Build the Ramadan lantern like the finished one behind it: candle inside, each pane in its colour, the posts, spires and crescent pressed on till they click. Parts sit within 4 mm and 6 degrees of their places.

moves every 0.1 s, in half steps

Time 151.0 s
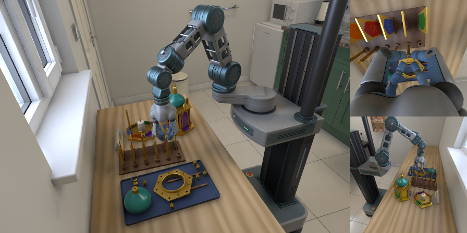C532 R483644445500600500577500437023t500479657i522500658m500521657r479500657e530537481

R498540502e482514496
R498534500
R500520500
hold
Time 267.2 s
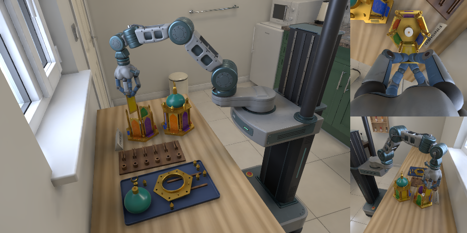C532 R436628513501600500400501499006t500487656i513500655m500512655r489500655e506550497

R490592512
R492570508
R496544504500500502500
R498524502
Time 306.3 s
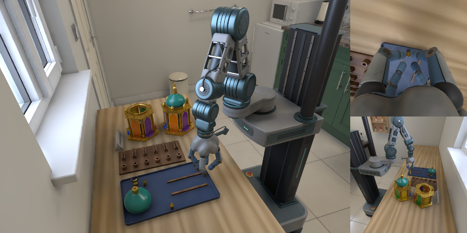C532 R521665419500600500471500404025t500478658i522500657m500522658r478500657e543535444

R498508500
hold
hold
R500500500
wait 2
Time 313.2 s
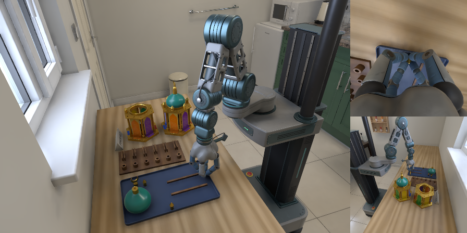C532 R520672419500600500471500404010t500486657i515500657m500515657r486500657e538539438

R494458508500502500500
R486452518500504500500
R467456539500510500500
R447462561500516500500
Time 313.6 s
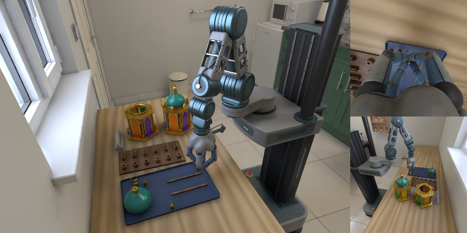C532 R517662423499600500468500405010t500486657i515500657m500515657r486500657e542535449

R435466573500522498500
R431468577500526498500
R430468579500528500500
R430466579500530500500
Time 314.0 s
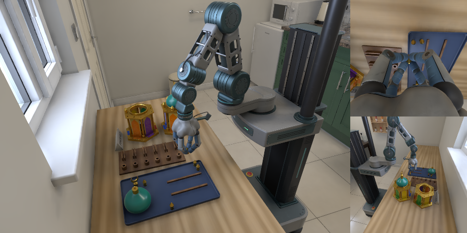C532 R502655439500600499451500413010t500486657i515500657m500515657r486500657e540533462

R430466579502532500500
R431468577502534500500
R431468577500536500500
R430468579500536500500
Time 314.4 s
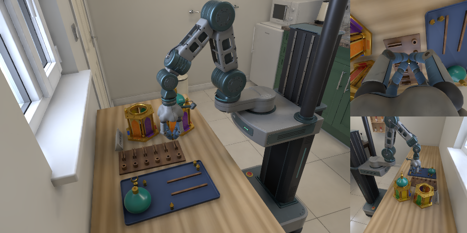C532 R487648455501600500431500428010t500486657i515500657m500515657r486500657e537533471

R432468579502536502500
R433468577502536502500
R431466577500536500500
R430468579500536500500
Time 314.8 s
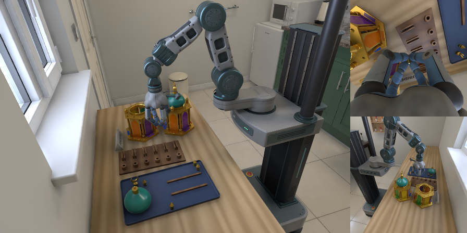C532 R472641472500600500414500448010t500486657i515500657m500515657r486500657e531534478

R430468579500536500500
R431466577500534500500
R430466579502534502500
R431468577502532502500
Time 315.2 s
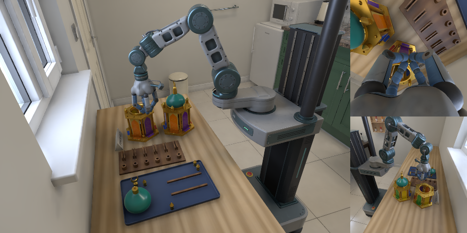C532 R457634488500600500404500472010t500486657i515500657m500515657r486500657e522538485

R433468577500528500500
R431470577500526500500
R430474579500524502500
R433484575500520502500
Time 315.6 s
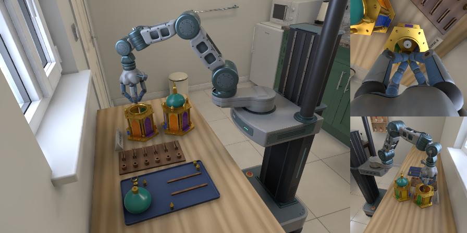C532 R442627505501600500400501492010t500486657i515500657m500515657r486500657e511545494

R445508561500514502500
R461530543
R480536522502502502500
R492532506
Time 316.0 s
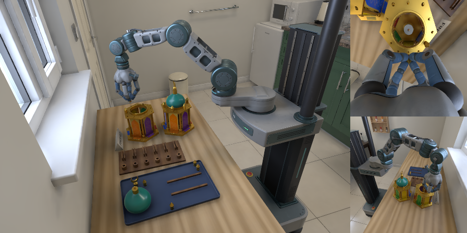C532 R434632515501600500400501499010t500486657i515500657m500515657r486500657e503553500

R498522500
R500512500
R500504500
hold
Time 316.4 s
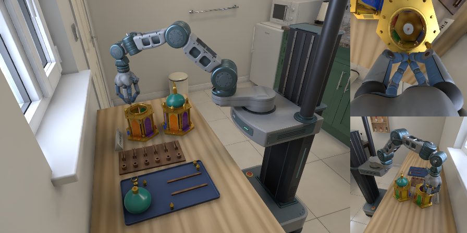C532 R433635515500600500400500499010t500486657i515500657m500515657r486500657e502553500

hold
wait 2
R502502500
R504504500
R504508500
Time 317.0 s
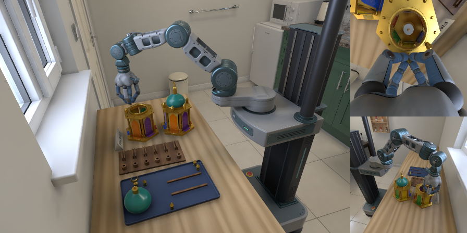C532 R434635515500600500400500499010t500486657i515500657m500515657r486500657e502553500

R502510500
R500510500
R500510500
R500512500
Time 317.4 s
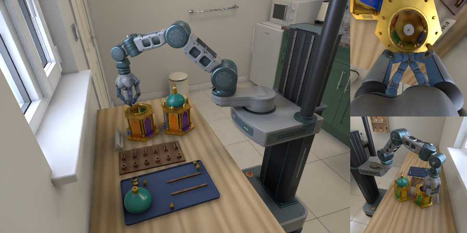C532 R434638515500600500400500499010t500486657i515500657m500515657r486500657e502553500

R500512500
R500510500
R500510498
R500514500
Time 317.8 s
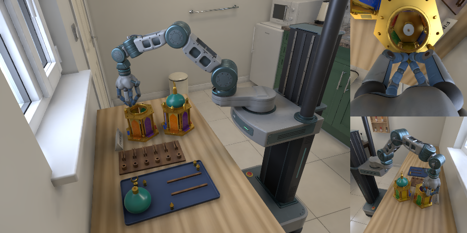C532 R434639515499600500400499499010t500486657i515500657m500515657r486500657e502554500

R500518500
R502520500
R500522498
R500526498
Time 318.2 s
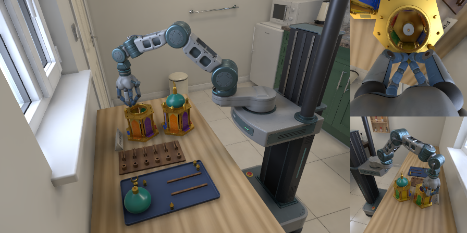C532 R434639515499600500400499499010t500486657i514500657m500515657r486500657e502554500

R500530498
R500534498
R498502500500500498500
hold
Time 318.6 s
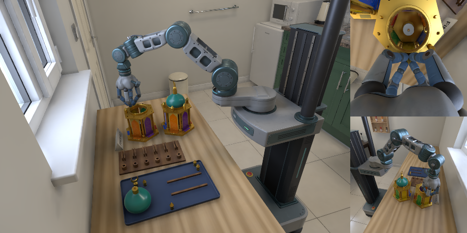C532 R434639515499600500400499499010t500486657i515500657m500515657r486500657e502554500

hold
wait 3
R500500500
hold
hold
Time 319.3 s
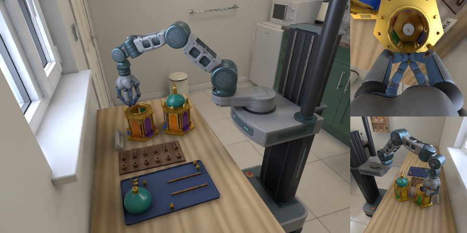C532 R434639515499600500400499499011t500486657i515500657m500515657r485500657e502554500

hold
Rt500509496i486500493m500486493r514500493
Rt500504498i495500497m500495497r505500497
Rt500499500i501500500m500501500r499500500
Rt500497500i503500500m500503500r497500500
Rt500495500i505500500m500505500r495500500
Rt500494500i507500500m500506500r494500500
Rt500493501i507500501m500504500
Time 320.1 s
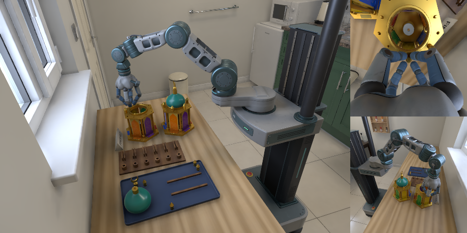C532 R434639515499600500400499499021t500481656i520500656m500521657r480500657e502554500

Rt500493501i506500501
R500500500i505500501
R500480500t500496501i504500501
R502454498t500501500i498500499m500497499r503500499
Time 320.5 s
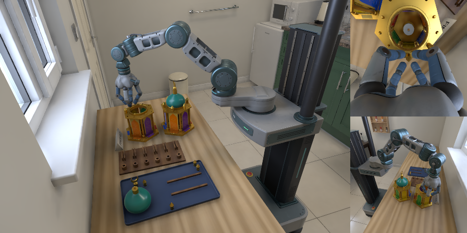C532 R434636515499600500400499499027t500475657i525500657m500522657r478500657e502554500

R504438492500498500500t500507497i489500496m500490496r510500496
R504440484t500502500i497500500m500501500r499500500
R509466458500496498500t500503499i496500499m500497499r504500499
R515494432500494498500t500498502i504500502m500506502r494500502
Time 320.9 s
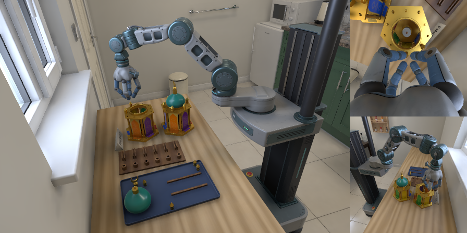C532 R435627509500600500400500497020t500479656i519500656m500518656r482500656e505550497

R520516410500492500500
R522528402500488500500
R524532398500486500500m500502501r498500501
R522534398500486500500
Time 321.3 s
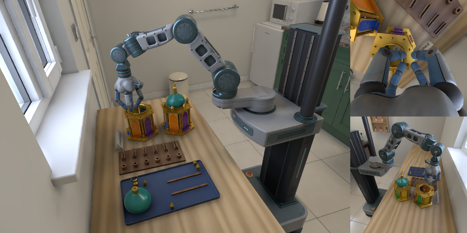C532 R440632488500600500401500488025t500478658i522500657m500522657r478500657e509546486

R524534398500484500500
R524532398500484500500
R524532398498482500500
R524532398498482500500
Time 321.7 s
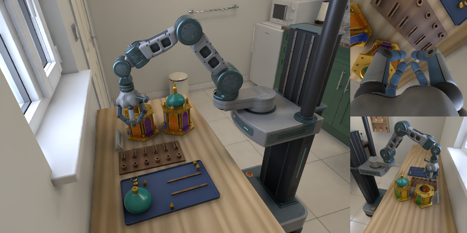C532 R446640466500600500403500476025t500478658i522500657m500522657r478500657e511545475

R522534398500482500500
R522534398500484500500
R524534398500484500500
R524532400500484500500
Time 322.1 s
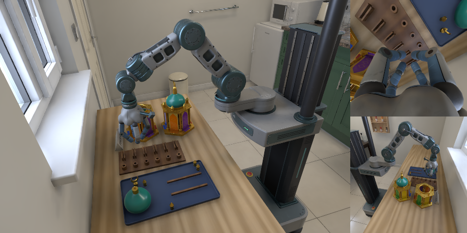C532 R451647445500600500407500464025t500478658i522500657m500522657r478500657e511546464

R524532398500484500500
R522532398498484500500
R524534398498486500500
R524536402500488500500
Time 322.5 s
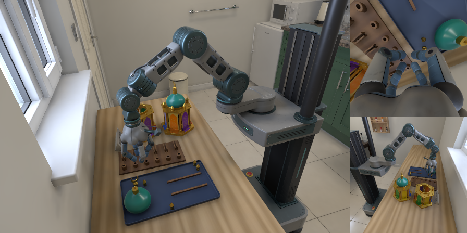C532 R456654423500600500411500454025t500478658i522500657m500522657r478500657e511550452

R520542412500490500500
R515546428
R509542456498496500500
R504534480
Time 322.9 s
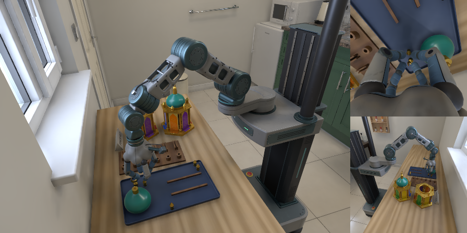C532 R459663410500600500413501450025t500478658i522500657m500522657r478500657e510556441

R500522496
R500512500
R500506500
hold
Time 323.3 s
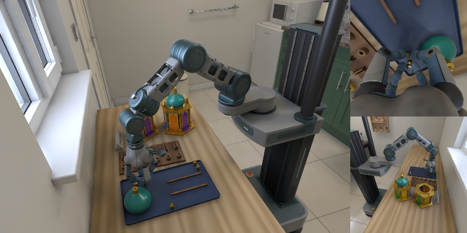C532 R459666410500600500413500450025t500478658i522500657m500522657r478500657e509558440

hold
hold
hold
R500514502t500502499i498500499m500498499r502500499
R500528504t500506498i492500497m500492497r508500497
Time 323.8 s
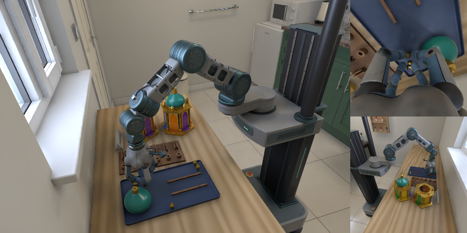C532 R459668410500600500413500450024t500479657i521500657m500522657r478500657e509559440

R498534504t500503499i497500499m500497499r503500499
R498528502t500506497i492500496m500491496r509500496
R500516502t500498501i503500502m500503502r497500502
Ri503500502m500503502r497500502
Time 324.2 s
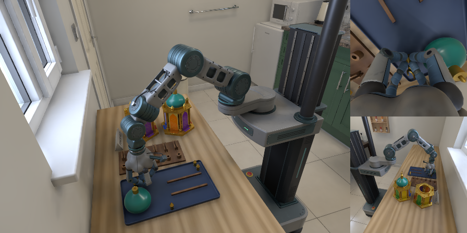C532 R459673410500600500413500450015t500483656i517500655m500516656r483500656e507562439

Ri504500502m500504502r497500502
R500500500t500504498i494500497m500494497r506500497
Rt500506497i491500496m500491496r509500496
Rt500504501i498500501m500497501r503500501
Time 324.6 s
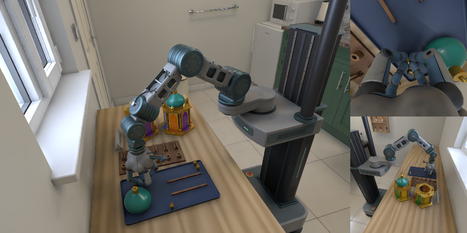C532 R459673410500600500413500450011t500484655i515500655m500514655r485500655e507562439

Rt500497502i505500502m500504502r496500502
Rt500500499i498500499m500498499r503500499
Rt500501498m500496497r504500497
Rt500506498i492500497m500492497r508500497
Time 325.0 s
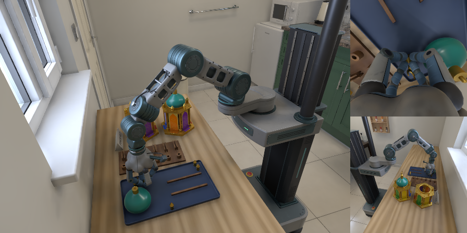C532 R459673410500600500413500450013t500484656i516500656m500515655r485500656e507562439

Ri492500497m500492497r508500497
Rt500506499i491500497m500492497r509500497
Rt500505498m500492496r509500496
hold
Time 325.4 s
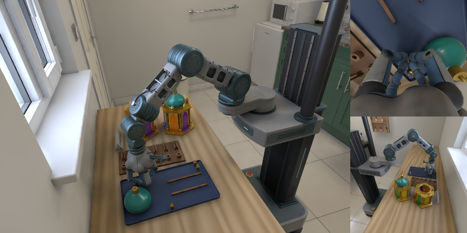C532 R459672410500600500413500450010t500485657i515500656m500514656r486500656e507562439

Rt500504498i494500497m500494497r506500497
Rt500501499i498500499m500498499r502500499
Rt500499500i501500500m500501500r499500500
Rt500497500i503500500m500504500r497500500
Rt500496500i504500500m500504500r496500500
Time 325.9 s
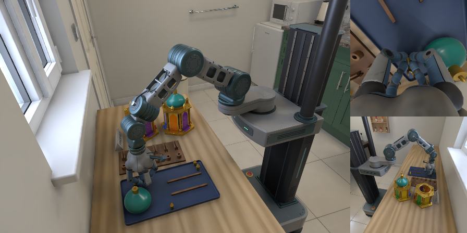C532 R459672410500600500413500450014t500483657i517500656m500516656r484500657e507562439

hold
Rt500497500r497500500
R500500500t500498501i502500501m500503501r497500501
Rt500498501i502500501r497500501
R500502500i502500501m500503501
